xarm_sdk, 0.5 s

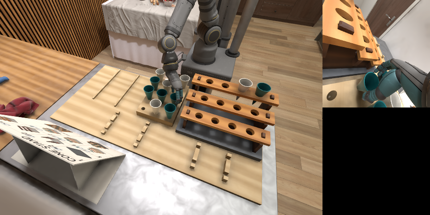R 469 -34 121, 0 0 -100, 77 64 0, 58, tips 13 4 105, 17 74 105, 3 74 106. Base. Camera 955 96 636, -59 -24 -77, -39 92 1
arm.set_servo_cartesian([469.0, -34.4, 120.7, -179.9, 0.1, 129.8])
arm.set_gripper_position(609)
arm.move_thumb(13.0, 3.8, 104.7)
arm.move_index(17.4, 74.0, 105.3)
arm.move_middle(3.1, 74.2, 105.5)
base.move(0.0, 0.0, 0.0)

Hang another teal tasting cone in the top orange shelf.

arm.set_servo_cartesian([468.7, -33.7, 113.5, -180.0, 0.2, 129.8])
arm.set_gripper_position(523)
arm.move_thumb(13.0, 7.8, 104.7)
arm.move_index(17.4, 69.0, 105.3)
arm.move_middle(3.1, 69.2, 105.5)
base.move(0.1, 0.0, 0.0)
